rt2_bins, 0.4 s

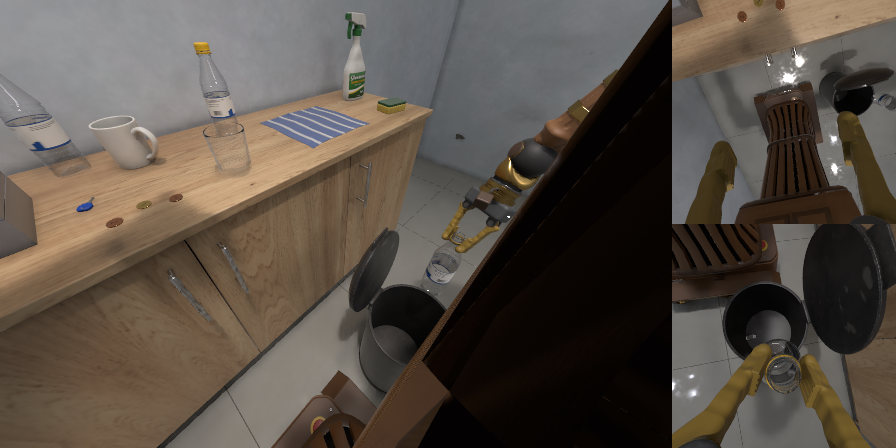R 182 -507 621, 16 40 -90, 91 -41 -2, 26. L 426 -59 1041, 0 0 -100, 0 -100 0, 100. Camera 145 -60 1004, 49 -53 -69, -72 -69 1

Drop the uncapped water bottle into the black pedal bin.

0 115 170 68 128 129 133 255 128 128 128 128 128 128 0
